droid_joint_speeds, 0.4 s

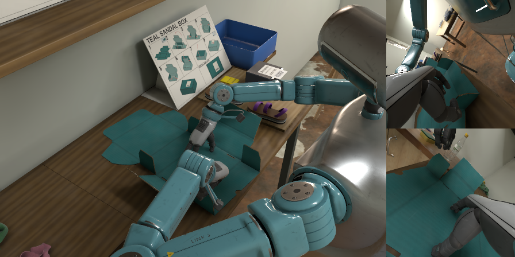R joints 69 20 -71 75 89 -62 -44, 509 -14 16, 1 2 -100, 3 100 2, 96, tips 16 -8 122, 21 104 125, 4 107 125. L joints 72 63 -78 139 71 -52 -17, 351 131 92, 28 0 -96, -4 100 -1, 17, tips 17 -25 106, 17 -69 108, 6 -44 74. Torso joints 341. Base. Camera -76 663 853, 53 -58 -62, -74 -67 -1

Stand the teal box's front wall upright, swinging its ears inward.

[0.00, 0.00, 0.00, 0.00, 0.00, 0.00, 0.00, 0.00, 0.000, 0.000, 0.000, 0.000, 0.000, 0.000, -0.001, -0.004, -0.001, -0.15, -0.05, -0.08, -0.13, -0.16, 0.12, -0.08, 0.82, 0.000, 0.000, 0.000, 0.000, 0.000, 0.000, 0.000, 0.000, 0.000, 0.000, 0.000, 0.000, 0.000]
